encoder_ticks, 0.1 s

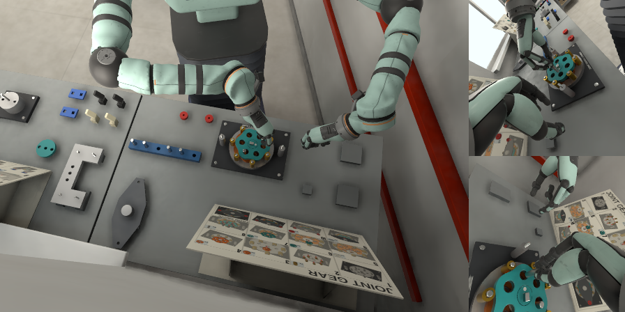R joints 88 29 -82 98 68 -73 90, 490 76 101, 4 1 -100, 87 50 4, 1, tips 12 31 105, 20 43 106, 5 46 106. L joints 73 60 -67 77 143 -79 -44, 539 206 119, 0 0 -100, 0 100 0, 22, tips 13 -15 104, 13 -63 105, 5 -37 63. Torso joints 270. Base. Camera 851 -31 924, -36 2 -93, 13 99 -3
3051,2375,1112,3164,2818,1216,3074,1,12,31,105,20,43,106,5,46,106,2883,2728,1288,2927,3675,1153,1545,22,13,-15,104,13,-63,105,5,-37,63,270,0,0,2048

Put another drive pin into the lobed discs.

3044,2374,1111,3163,2805,1220,3076,0,13,37,103,20,44,105,5,44,104,2883,2729,1288,2927,3675,1153,1545,22,13,-16,105,13,-63,105,5,-37,63,270,0,0,2048
